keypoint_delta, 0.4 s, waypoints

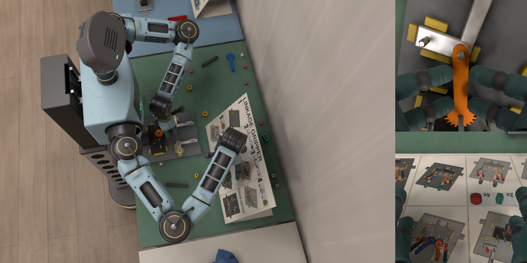R 94 1191 353, 0 100 0, -18 0 98, 112, tips 19 -66 131, 19 66 131, -19 66 131, -19 -66 131. L -148 1354 546, 3 100 -1, 50 -3 -87, 13, tips 19 15 109, 19 -14 109, -19 -14 109, -19 14 108. Base. Camera 1371, -1 93 37, 100 2 0

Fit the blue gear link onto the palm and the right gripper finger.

R500500500i500500500r500500500 L504472505501500495499500504t500500500i500499501m500500500r500500500 B500500500
